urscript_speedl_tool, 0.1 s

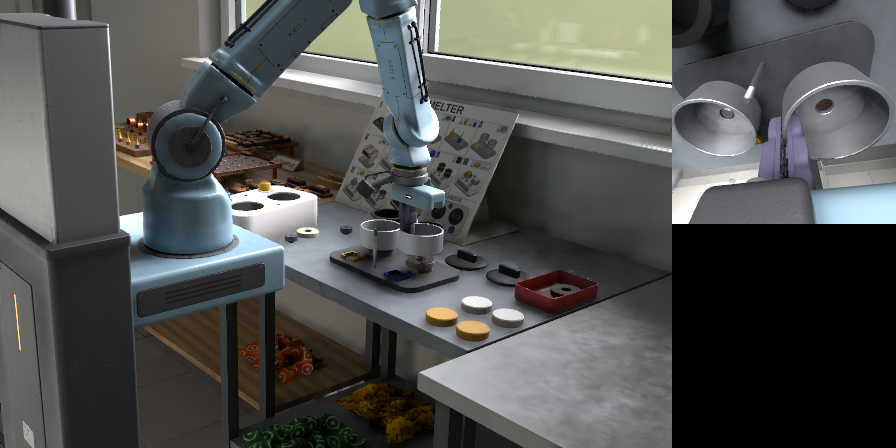R 142 470 1521, 0 100 0, 62 0 -79, 3. Base. Camera 556, 1 29 96, 100 -2 0

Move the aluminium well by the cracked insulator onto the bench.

speedl(in_tool([0.003, -0.093, -0.135, 0.00, 0.00, 0.00]), a=5)
rq_move(255)
set_base([0.000, 0.000, 0.00])
